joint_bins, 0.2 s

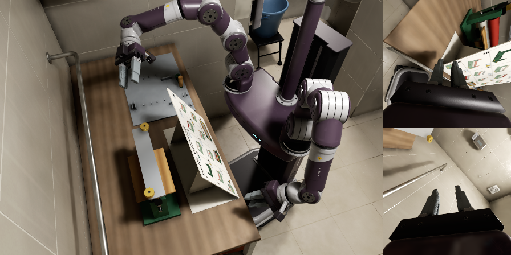R joints 23 14 11 80 -100 -80 111, 544 -155 450, 49 85 -20, -66 51 55, 40. L joints 51 -2 46 115 -112 -54 -89, 343 273 109, 53 -53 -66, 12 -72 68, 22. Torso joints 625. Base. Camera 745 583 1170, -30 -52 -80, -85 53 -3

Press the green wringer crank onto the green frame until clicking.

134 129 130 125 120 126 98 108 128 128 128 128 128 128 128 58 128 128 128 128
